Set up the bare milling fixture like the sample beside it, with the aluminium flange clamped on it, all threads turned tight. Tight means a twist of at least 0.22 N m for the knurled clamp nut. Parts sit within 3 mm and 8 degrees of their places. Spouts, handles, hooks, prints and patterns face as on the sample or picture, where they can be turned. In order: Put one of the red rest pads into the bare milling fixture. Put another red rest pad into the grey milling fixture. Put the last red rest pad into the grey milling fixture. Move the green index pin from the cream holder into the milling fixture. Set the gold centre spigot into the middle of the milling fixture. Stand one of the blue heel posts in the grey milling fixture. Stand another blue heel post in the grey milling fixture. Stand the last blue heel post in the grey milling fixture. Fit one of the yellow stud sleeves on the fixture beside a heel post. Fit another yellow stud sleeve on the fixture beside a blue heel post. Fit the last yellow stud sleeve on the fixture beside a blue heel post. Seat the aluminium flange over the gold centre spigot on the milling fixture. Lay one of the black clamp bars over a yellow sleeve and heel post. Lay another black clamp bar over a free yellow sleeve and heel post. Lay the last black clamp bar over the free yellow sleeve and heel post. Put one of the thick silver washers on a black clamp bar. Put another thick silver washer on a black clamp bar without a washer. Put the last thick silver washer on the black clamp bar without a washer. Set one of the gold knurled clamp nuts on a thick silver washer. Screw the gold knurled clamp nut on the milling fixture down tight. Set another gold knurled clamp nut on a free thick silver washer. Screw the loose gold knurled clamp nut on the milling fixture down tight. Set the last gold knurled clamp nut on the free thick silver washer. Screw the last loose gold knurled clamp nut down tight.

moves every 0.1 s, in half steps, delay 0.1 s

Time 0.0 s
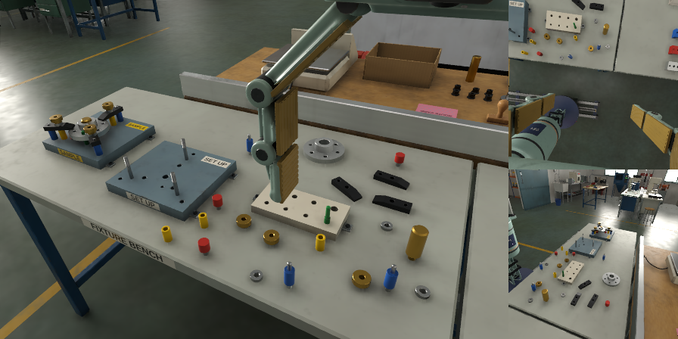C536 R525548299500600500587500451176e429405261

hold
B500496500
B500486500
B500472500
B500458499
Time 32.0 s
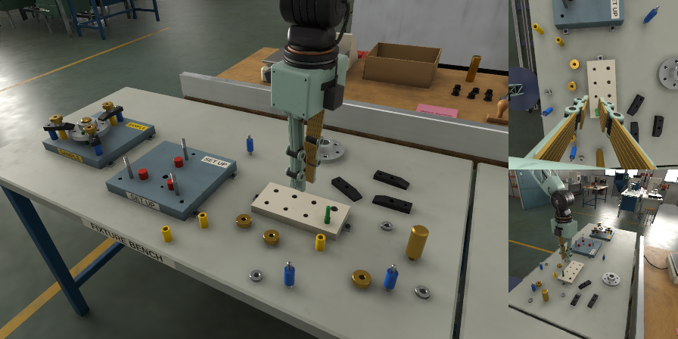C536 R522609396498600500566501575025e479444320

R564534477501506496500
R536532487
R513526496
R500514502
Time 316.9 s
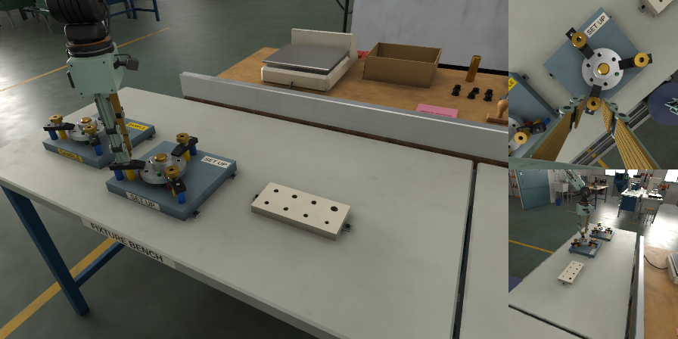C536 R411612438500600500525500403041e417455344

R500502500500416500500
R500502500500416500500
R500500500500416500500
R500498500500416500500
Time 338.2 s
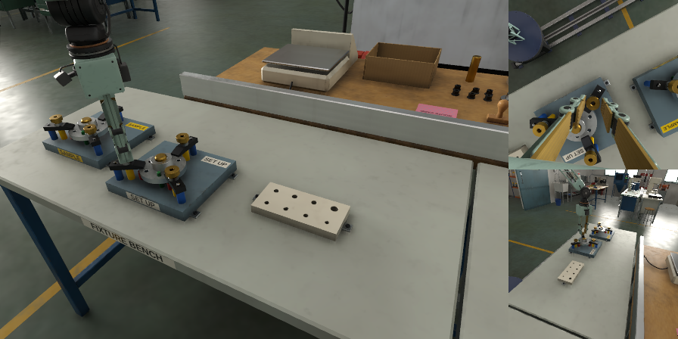C536 R411613437500600500451500587041e417455345

R500500500500416500500
R500500500500414500500
R500500500500416500500
R500500500500422500500
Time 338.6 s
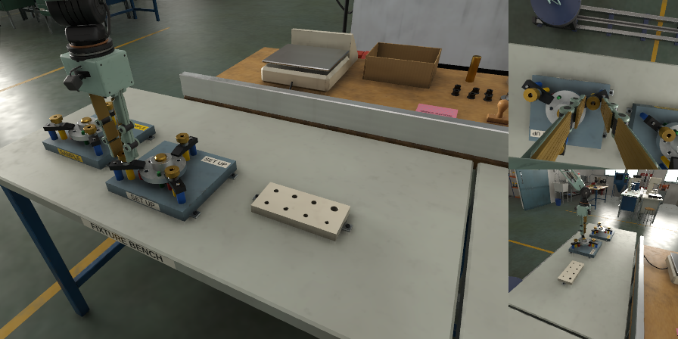C536 R411613438500600500410500543041e417455345

R500500500500450500500
R500500500500480500500
hold
R500500500500500500478
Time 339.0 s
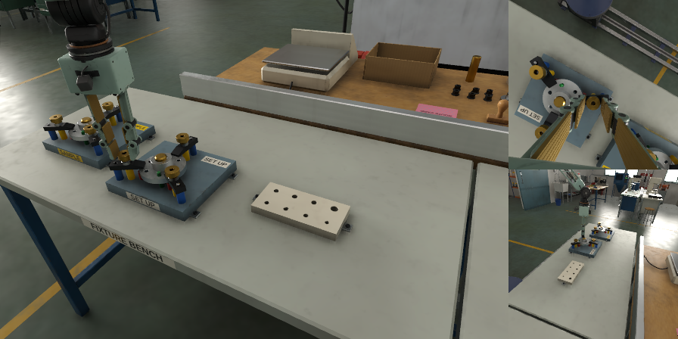C536 R411613438500600500401500514041e416455345

hold
hold
hold
hold
hold
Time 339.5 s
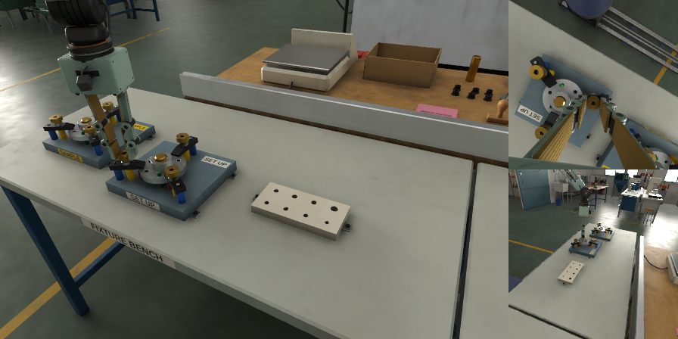C536 R411613437500600500401500514033e417455345

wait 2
R500500500500534500500
R500500500500570500500
R500500500500588500500
R500500500500586500500
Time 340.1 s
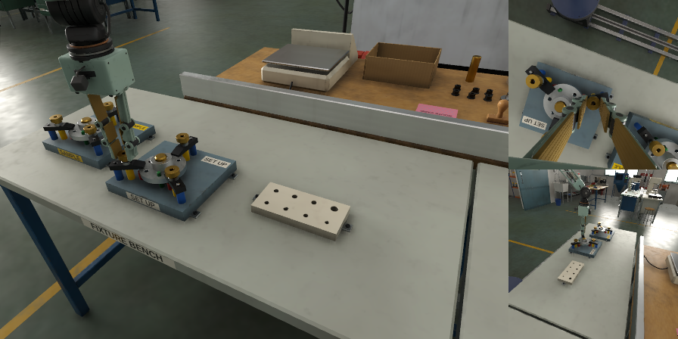C536 R411613437500600500407500537033e417455345

R500500500500586500500
R500500500500586500500
R500500500500586500500
R500500500500586500500
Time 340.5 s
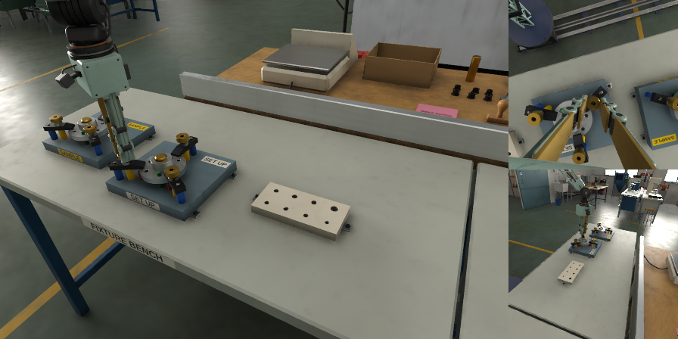C536 R411613437500600500446500584033e417455345

R500500500500586500500
R500500500500586500500
R498500500500586500500
R498500502500586500500
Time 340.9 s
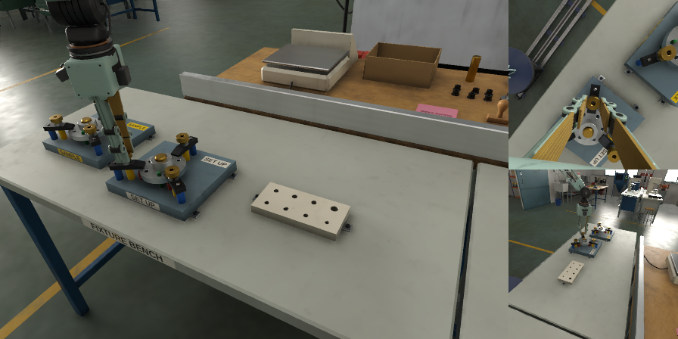C536 R411613437500600500504500600033e417455345

R500500502500586500500
R500500502500586500500
R500500502500586500500
R500500502500586500500
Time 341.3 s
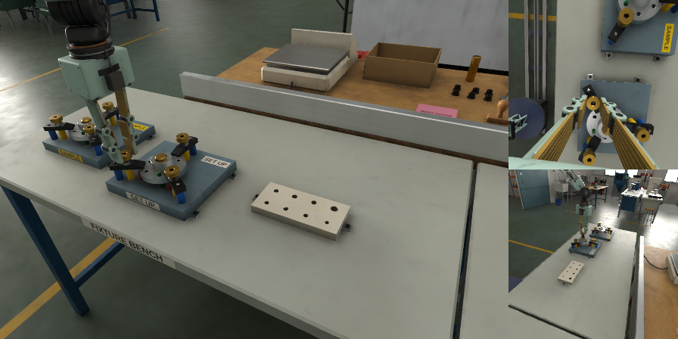C536 R411613437500600500561500579033e417456345

R500500502500586500500
R500500502500586500500
R500500502502586500500
R500500502502586500500
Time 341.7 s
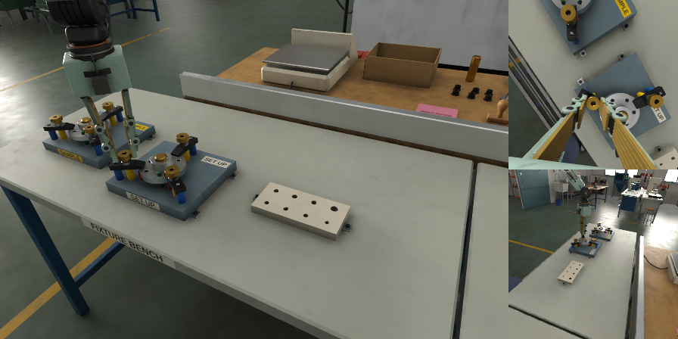C536 R411613437500600499596500529033e417456345

R500500502500588500500
R500500502500586500500
R500500502500586500500
R500500502502586500500
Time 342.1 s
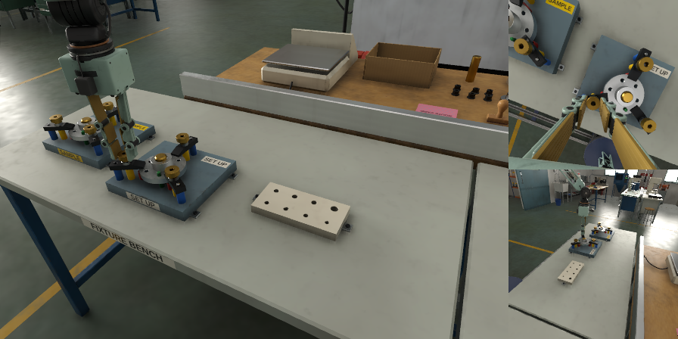C536 R411613437500600499595500468033e417456345

R500500502500586500500
R502500502500586500500
R502500502500586500500
R502500502500588500500
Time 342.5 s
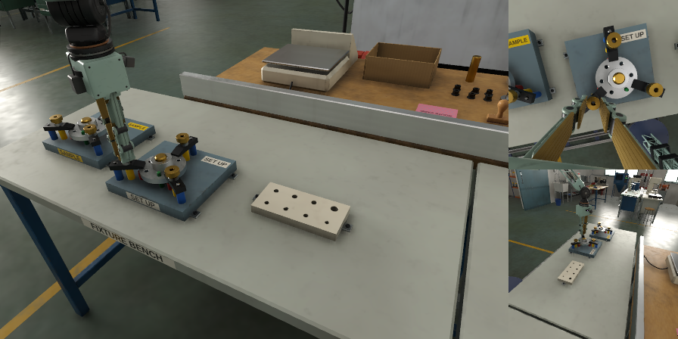C536 R411613437500600500559500419033e417456345

R500500502500586500500
R500500502500586500500
R502500500500586500500
R502500500500586500500
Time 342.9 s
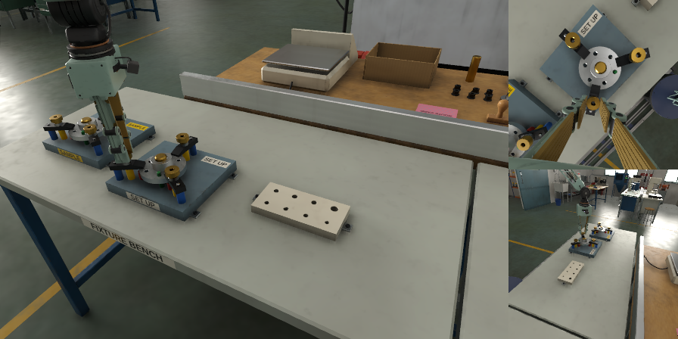C536 R411613437500600500501500400032e417456345

R502500500500586500500
R500500500500586500500
R500500500500586500500
R500500500498586500500
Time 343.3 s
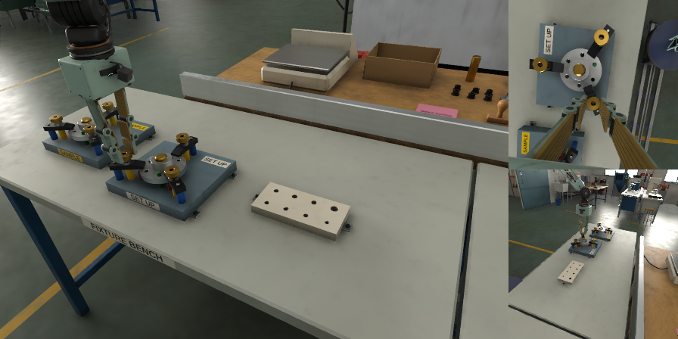C536 R411613437500600500443500418032e417455345

R502502500498586500500
R500502500500580500510
R500500500500552500508
R500500500500522500500
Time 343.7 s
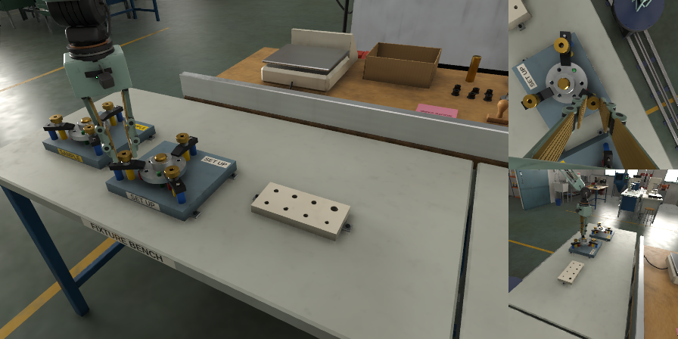C536 R411613437500600500406500465033e416456345

hold
hold
hold
hold
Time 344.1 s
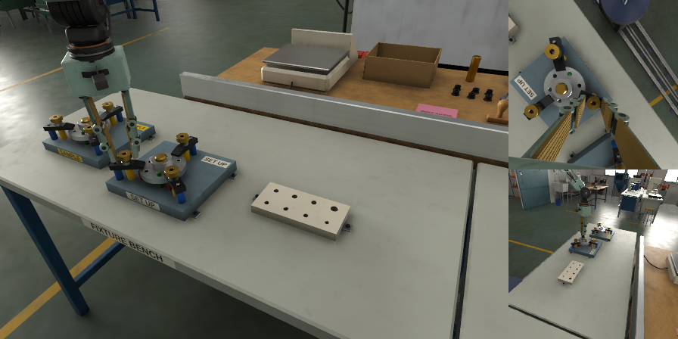C536 R411613437500600500403500474041e417456345

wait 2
R500500500500486500500
R500500498500470500500
R500500500500446500500
R500500500500426500500
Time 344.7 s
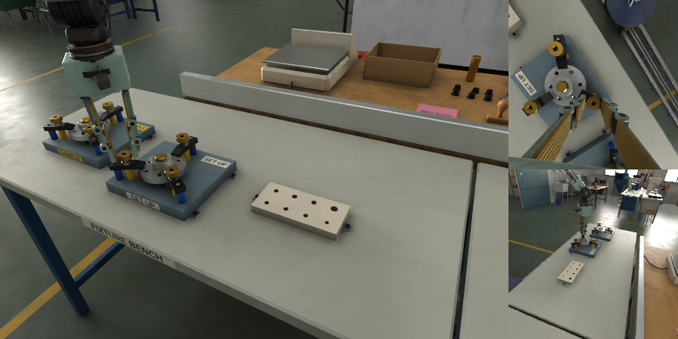C536 R411613437500600500406500465041e417456345

R500500500500416500500
R500500500500414500500
R500500500500414500500
R500500500500414502500
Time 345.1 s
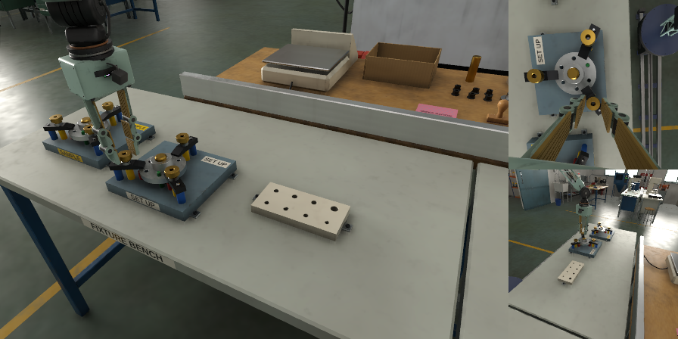C536 R411613437500600500440500420041e416456345

R500500500500416502500
R502500500500416500500
R500500500500416500500
R500500500500414500500
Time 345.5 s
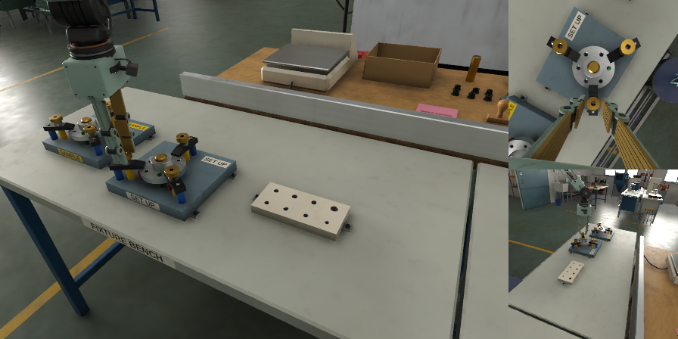C536 R411613437500600500496500400041e417456345

R500500500500414500500
R500500500500414500500
R500500500500414500500
R500500500500416500500
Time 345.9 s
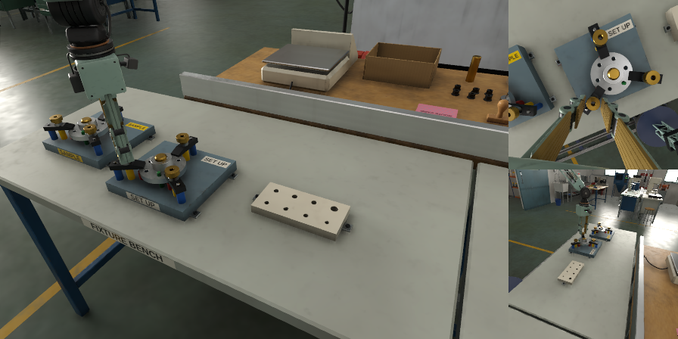C536 R411613437500600500555500416041e417456345

R500500500500416500500
R500500500500414500500
R500500500500414500500
R500500500500416500500
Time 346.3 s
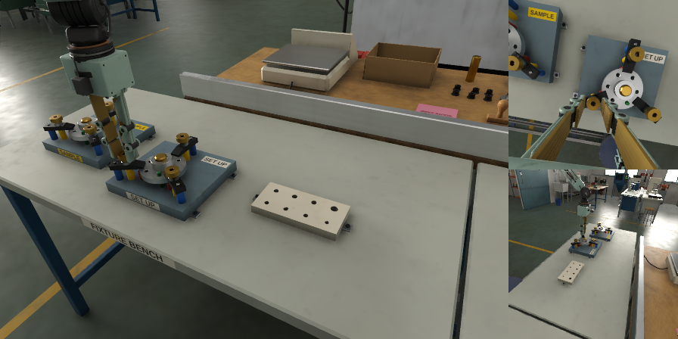C536 R411613437500600500593500463041e417456345

R500500500500416500500
R500500500500414500500
R500500500500414500500
R500500500500416500500
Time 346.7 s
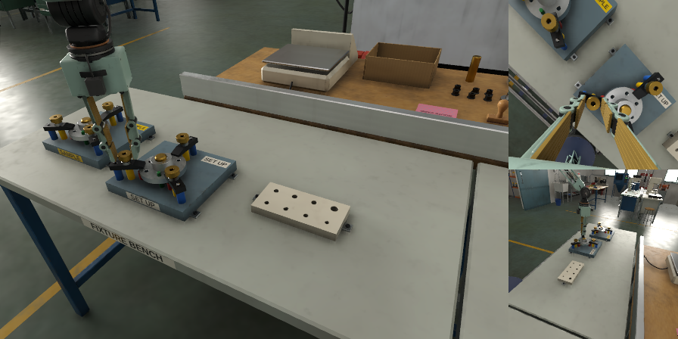C536 R411613437500600500597500523041e417456345

R500500500500414500500
R500500500500414500500
R500500500500416500500
R500500500500416500500
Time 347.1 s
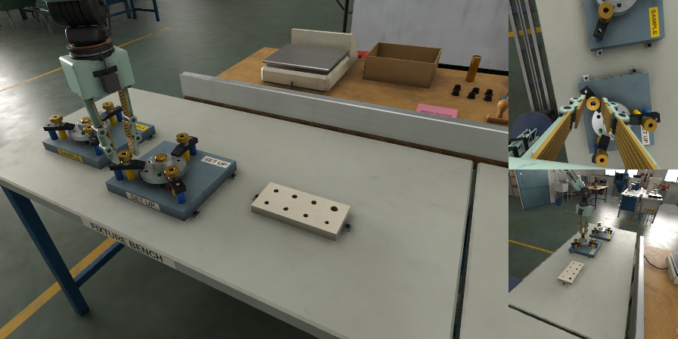C536 R411613437500600500566500575041e417456345

R500500500500414500500
R500500500500414500500
R500500500500414502500
R500500500500420502500
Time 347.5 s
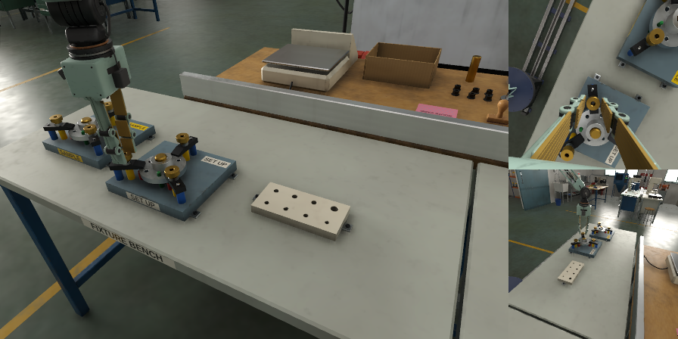C536 R411613437500600500512500599041e416456345

R500500500500450500500
hold
R500500500500498500500
R502500500500500500478
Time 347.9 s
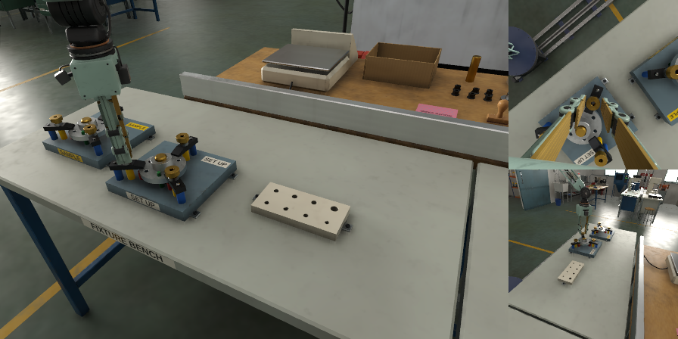C536 R411613437500600500474500597041e417456345

hold
hold
hold
hold
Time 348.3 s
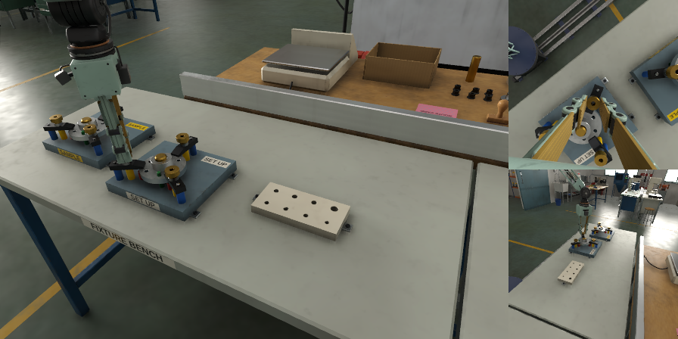C536 R411613437500600500474500596033e417456345

hold
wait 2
R500500500500532500500
R500500500500564500500
R500500500500578500500
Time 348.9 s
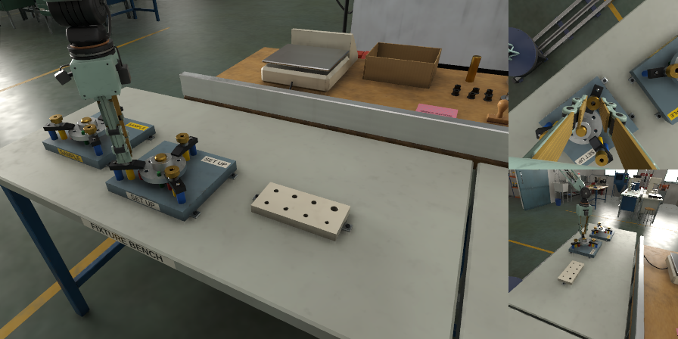C536 R411613437500600500481500598032e417456345

R500500500500578500500
R500500500500578500500
R500500500500580500500
R500500500500580500500
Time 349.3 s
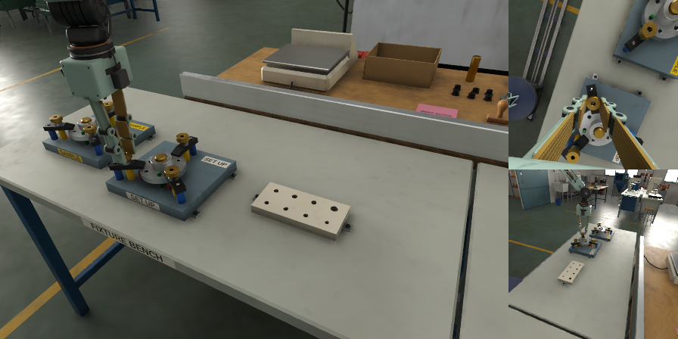C536 R411613437500600500536500593032e417456345

R500500500500580500500
R500500500500578500500
R500500502500578500500
R500500502500578500500
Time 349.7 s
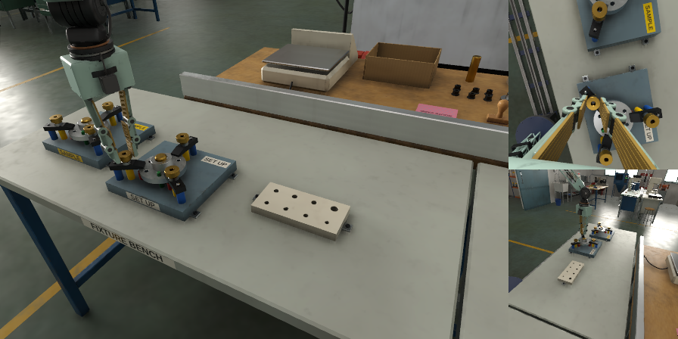C536 R411613437500600500581500559032e417456345

R500500502500580500500
R500500502500578500500
R500500502500578500500
R500500502500578500500
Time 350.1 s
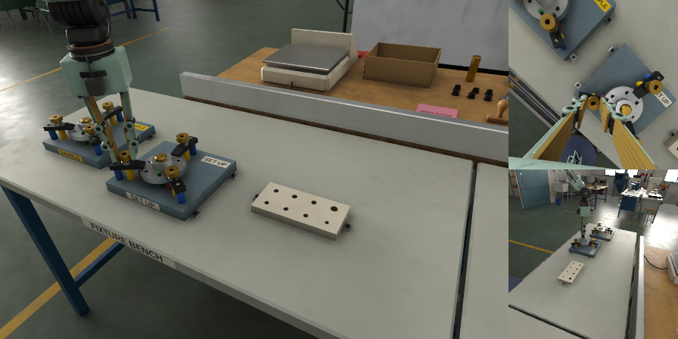C536 R411613437500600500600500507032e417456345

R500500500500580500500
R500500500500580500500
R500500500500578500500
R500500500500578500500
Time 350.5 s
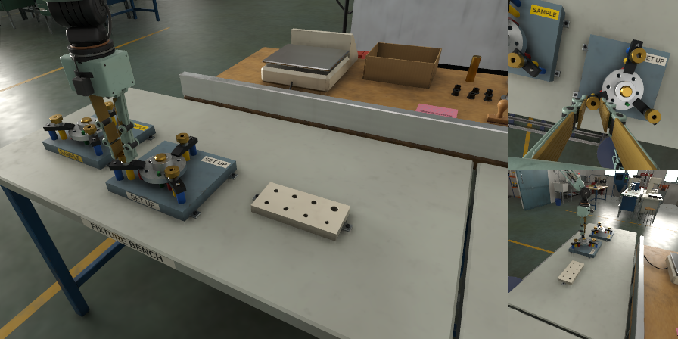C536 R411613437500600500588500452032e417456345

R500500500500578500500
R500500500500580500500
R500500500500576500500
R500500500500560500500
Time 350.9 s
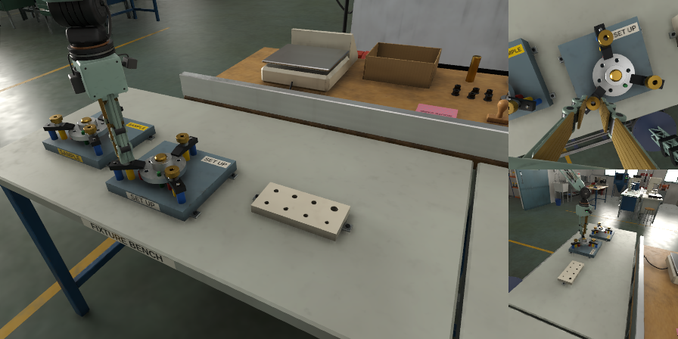C536 R411613437500600500549500413032e417456345

R500500500500544500500
R500500500500534500500
R500500500500532500500
R500500500500532500500
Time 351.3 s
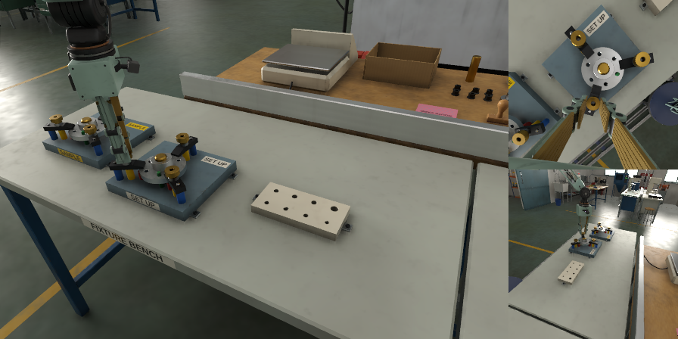C536 R411613437500600500515500401032e417456345

R500500500500534500500
R500500500500534500500
R500500500500534500500
R500500500500534500500
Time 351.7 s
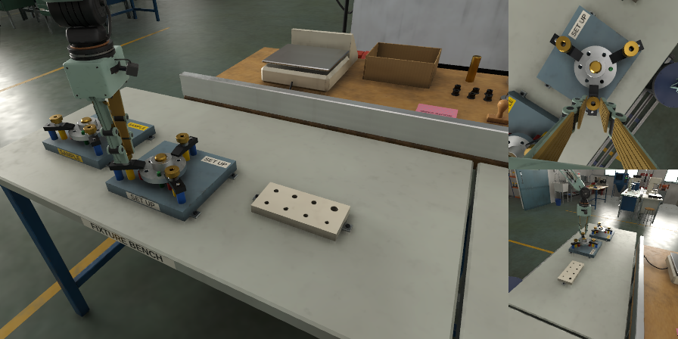C536 R411613437500600500491500400032e417455345

R500500500500534500500
R500500500500534500500
R502500500500534500500
R502500500500528500500
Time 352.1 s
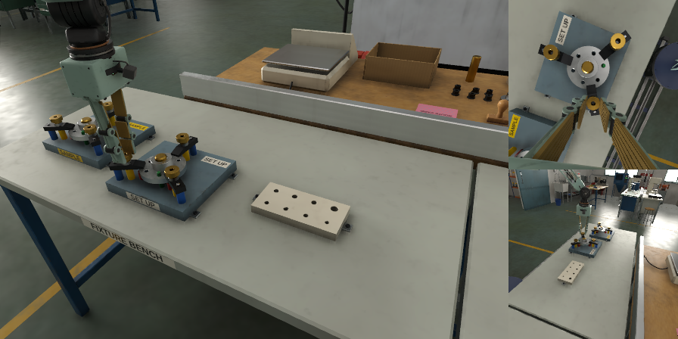C536 R411613437500600500469500405032e417456345

R502500500500520500500
R500500500500514500500
R500500500500514500500
R500500500500514500500
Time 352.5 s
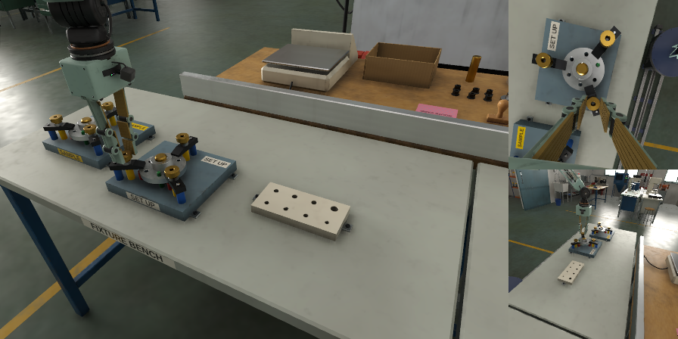C536 R411613437499600500457500410033e417455345

R500500500500514500500
R500500500500514500500
R500500500500514500500
R500500500500514500500
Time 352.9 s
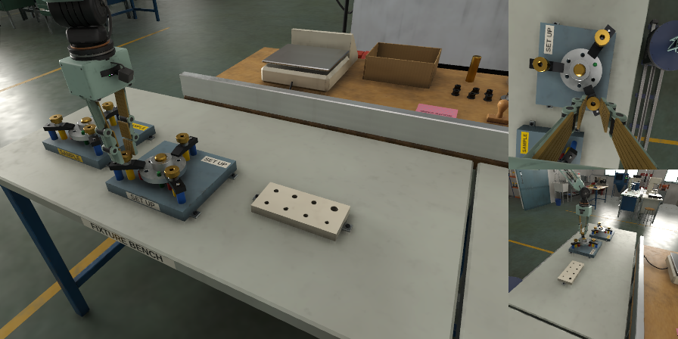C536 R411613437499600500449500414033e417455345

R500500500500514500500
R500500500500514500500
R500500500500514500500
R500500500500520500500
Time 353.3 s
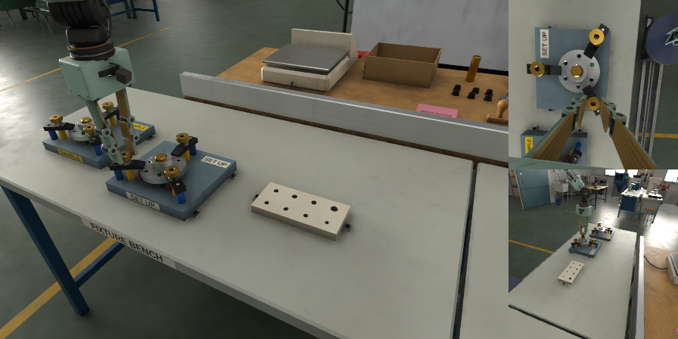C536 R411613437499600500442500418033e417455345

R500500500498530500500
R500500500500534500500
R500500502500534500500
R500500500500534500500
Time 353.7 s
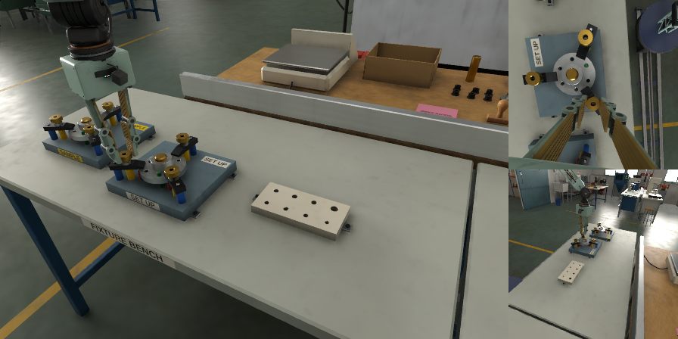C536 R411613437500600500429500430033e417456345

R500500500500532500500
R500500500500524500500
hold
hold
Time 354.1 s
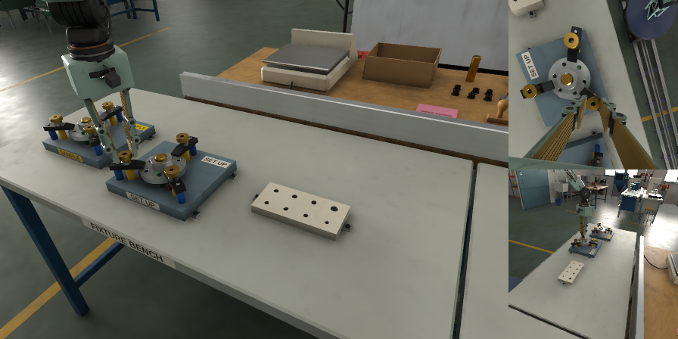C536 R411613437500600500417500445033e417456345

R500500500500502500510
R500500500500502500509
hold
hold
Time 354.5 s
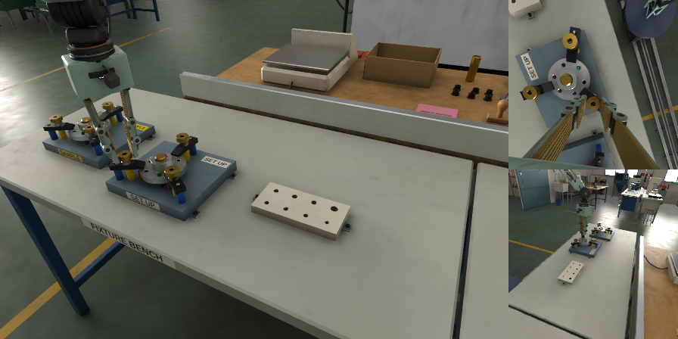C536 R411613437500600500416500446042e417455345

R500498500
R500484500
R502466500500500500540
R511440494500500500540
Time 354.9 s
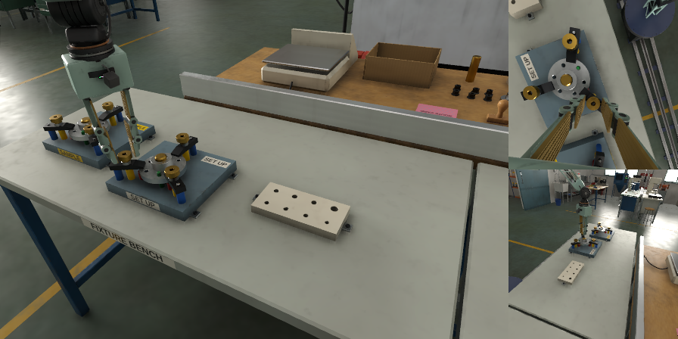C536 R411613437500600500416500446042e417455344

R526422488500500500540
R550416477500500500534
R570422466
R583432460
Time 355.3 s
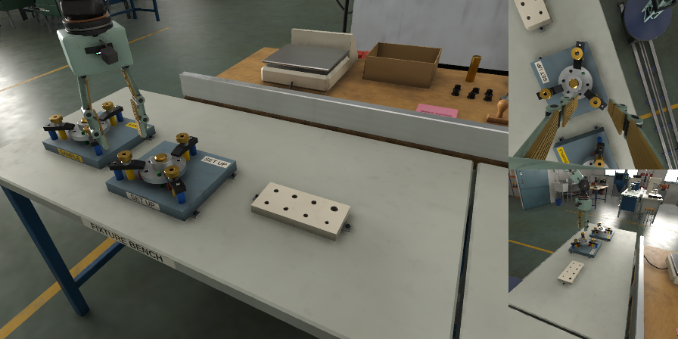C536 R416598435500600501416501446085e420446337

R589438457
R591444457
R594448455496500499500
R596450455
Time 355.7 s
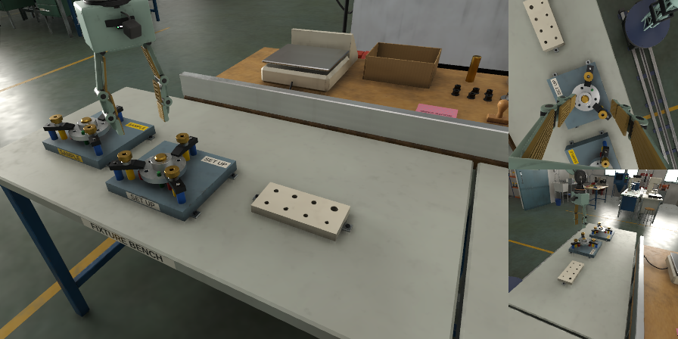C536 R434585426499600502416500446090e429436326

R594454455
R583462460
R567468467
R548482479
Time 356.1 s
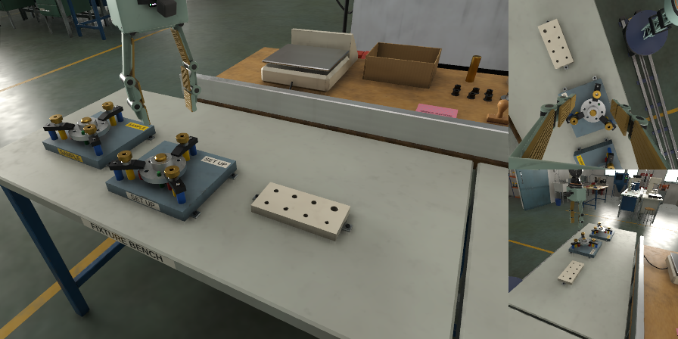C536 R452575417499600502416500446090e438429316

R530490486
R513496494
hold
hold
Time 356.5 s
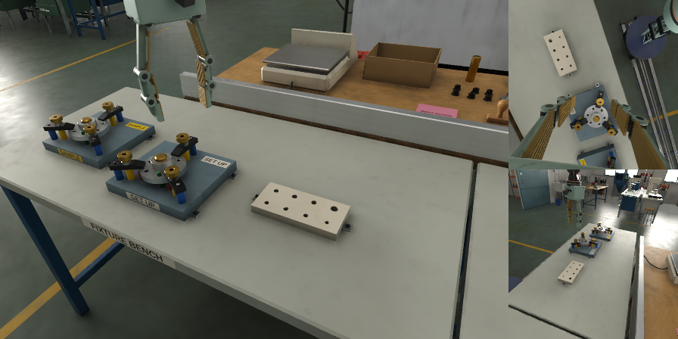C536 R459572414499600501416499446090e441427313

hold
hold
R500500500
hold
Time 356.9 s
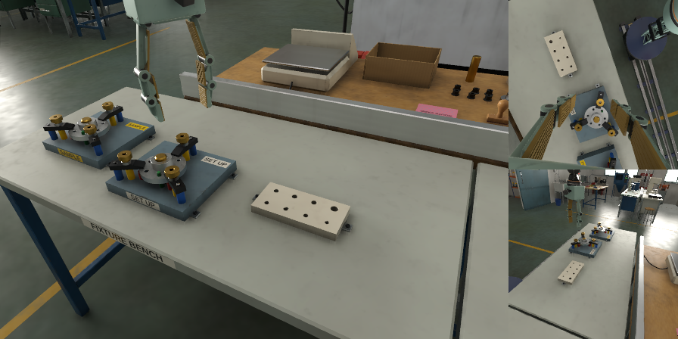C536 R459572414500600500416500446090e441428314

hold
hold
hold
hold
